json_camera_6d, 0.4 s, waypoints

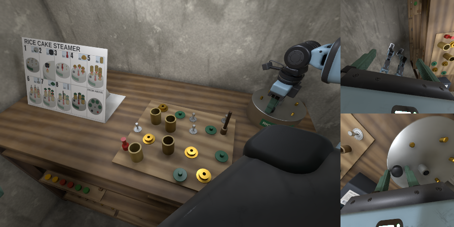R 388 -25 633, 0 71 71, 73 -48 49, 40. L -292 143 203, 0 71 71, 62 -56 55, 110. Base. Head -36 45. Camera 536, 0 -71 -71
{"right": {"position": [0.388, -0.025, 0.633], "rotation": [-0.688, -0.516, 0.510, 0.726, -0.485, 0.488], "gripper": 0.040}, "left": {"position": [-0.292, 0.143, 0.203], "rotation": [-0.785, -0.436, 0.441, 0.620, -0.556, 0.554], "gripper": 0.110}, "base": [0.000, 0.000, 0.000], "head": [-0.630, 0.786]}

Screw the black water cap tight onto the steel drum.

{"right": {"position": [0.388, -0.026, 0.633], "rotation": [-1.000, -0.003, 0.003, 0.004, -0.706, 0.708], "gripper": 0.021}, "left": {"position": [-0.291, 0.143, 0.204], "rotation": [-0.776, -0.446, 0.447, 0.631, -0.550, 0.547], "gripper": 0.110}, "base": [0.000, 0.000, 0.000], "head": [-0.617, 0.783]}
